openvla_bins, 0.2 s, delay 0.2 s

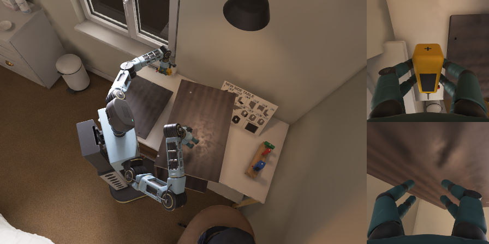R 43 86 1281, 41 21 89, -53 -73 42, 50, tips 19 -33 131, 19 33 131, -19 34 131, -19 -33 131. L -142 -406 1894, -6 44 90, -47 78 -41, 34, tips 19 25 130, 19 -25 130, -19 -25 130, -19 26 131. Base. Camera 2448, 8 -40 -91

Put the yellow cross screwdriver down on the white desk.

128 128 128 128 128 128 115 128 128 128 128 128 128 128 128 128 128 128 128 109 128 140 136 113 134 44 128 128 128 128 128 128 128 128 128 128 128 128 128 128 128
